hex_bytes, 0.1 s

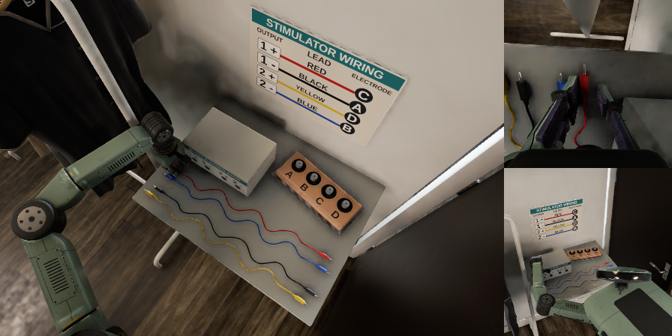R -258 1001 485, 0 100 0, 52 0 86, 28. Base. Camera 1020, 0 90 43, 100 0 0

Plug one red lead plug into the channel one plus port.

8028047F9800800800FFF800800800
